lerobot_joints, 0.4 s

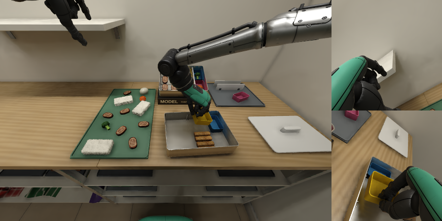R joints 131 15 -125 93 110 -101 160, 478 -120 92, 0 0 -100, -14 -99 0, 0, tips 15 39 125, 23 51 126, 6 55 125, -10 42 59, -22 41 54. L joints 116 68 -71 123 56 -74 57, 535 219 362, 58 -1 -82, -82 0 -58, 48, tips 15 -4 124, 15 -90 125, 6 -44 74, -10 -40 66, -22 -39 59. Torso joints 224. Base. Head 0 34. Camera 153 0 400, 74 -1 -67, -1 -100 0
{"right_j1.pos": 131.2, "right_j2.pos": 14.8, "right_j3.pos": -124.9, "right_j4.pos": 92.5, "right_j5.pos": 110.4, "right_j6.pos": -101.5, "right_j7.pos": 160.2, "right_grip.pos": 0, "right_thumb_x.pos": 14.6, "right_thumb_y.pos": 39.1, "right_thumb_z.pos": 124.6, "right_index_x.pos": 23.4, "right_index_y.pos": 50.6, "right_index_z.pos": 125.7, "right_middle_x.pos": 5.9, "right_middle_y.pos": 55.0, "right_middle_z.pos": 125.4, "right_ring_x.pos": -9.9, "right_ring_y.pos": 41.9, "right_ring_z.pos": 58.7, "right_little_x.pos": -21.7, "right_little_y.pos": 41.0, "right_little_z.pos": 53.7, "left_j1.pos": 116.5, "left_j2.pos": 67.9, "left_j3.pos": -71.1, "left_j4.pos": 123.0, "left_j5.pos": 56.0, "left_j6.pos": -74.2, "left_j7.pos": 56.9, "left_grip.pos": 50, "left_thumb_x.pos": 14.9, "left_thumb_y.pos": -3.6, "left_thumb_z.pos": 124.4, "left_index_x.pos": 14.8, "left_index_y.pos": -90.0, "left_index_z.pos": 125.4, "left_middle_x.pos": 6.3, "left_middle_y.pos": -43.5, "left_middle_z.pos": 74.2, "left_ring_x.pos": -9.9, "left_ring_y.pos": -39.9, "left_ring_z.pos": 65.9, "left_little_x.pos": -21.5, "left_little_y.pos": -39.4, "left_little_z.pos": 59.2, "t1.pos": 223.5, "forward.pos": 0.0, "left.pos": 0.0, "turn_left.pos": 0.0, "pan.pos": -0.4, "tilt.pos": 33.9}

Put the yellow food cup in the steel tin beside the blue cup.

{"right_j1.pos": 126.3, "right_j2.pos": 14.0, "right_j3.pos": -126.6, "right_j4.pos": 92.8, "right_j5.pos": 107.4, "right_j6.pos": -97.6, "right_j7.pos": 163.0, "right_grip.pos": 0, "right_thumb_x.pos": 16.3, "right_thumb_y.pos": 45.8, "right_thumb_z.pos": 122.7, "right_index_x.pos": 23.0, "right_index_y.pos": 51.7, "right_index_z.pos": 124.7, "right_middle_x.pos": 5.8, "right_middle_y.pos": 53.3, "right_middle_z.pos": 124.7, "right_ring_x.pos": -10.0, "right_ring_y.pos": 42.0, "right_ring_z.pos": 58.4, "right_little_x.pos": -21.4, "right_little_y.pos": 41.0, "right_little_z.pos": 53.7, "left_j1.pos": 116.5, "left_j2.pos": 67.9, "left_j3.pos": -71.0, "left_j4.pos": 123.1, "left_j5.pos": 56.0, "left_j6.pos": -74.2, "left_j7.pos": 57.0, "left_grip.pos": 51, "left_thumb_x.pos": 15.0, "left_thumb_y.pos": -3.4, "left_thumb_z.pos": 124.4, "left_index_x.pos": 14.9, "left_index_y.pos": -90.1, "left_index_z.pos": 125.4, "left_middle_x.pos": 6.3, "left_middle_y.pos": -43.5, "left_middle_z.pos": 74.3, "left_ring_x.pos": -10.0, "left_ring_y.pos": -40.3, "left_ring_z.pos": 65.8, "left_little_x.pos": -21.1, "left_little_y.pos": -39.5, "left_little_z.pos": 58.8, "t1.pos": 223.5, "forward.pos": -0.1, "left.pos": 0.0, "turn_left.pos": 0.0, "pan.pos": -0.3, "tilt.pos": 33.8}
